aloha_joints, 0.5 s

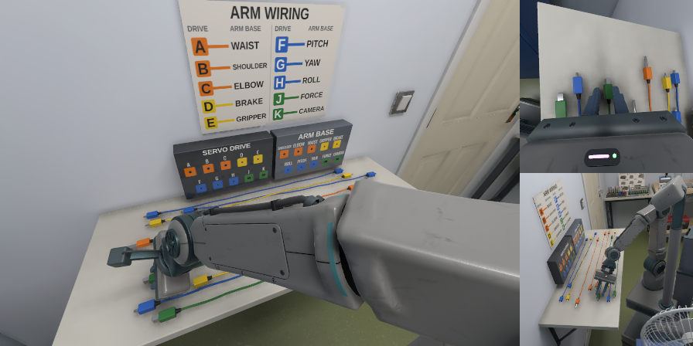R joints -63 -7 1 130 27 25 -78, 212 404 27, 8 58 -81, 84 40 37, 22. Torso joints 356. Base. Head 6 36. Camera 11 159 463, 81 9 -58, 11 -99 0
[-1.095, -0.121, 0.018, 2.271, 0.463, 0.429, -1.364, 0.20, 0.356, 0.000, 0.000, 0.000, 0.107, 0.622]

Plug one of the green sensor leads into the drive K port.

[-1.097, -0.119, 0.015, 2.278, 0.474, 0.421, -1.379, 0.20, 0.355, 0.000, 0.000, 0.000, 0.106, 0.622]
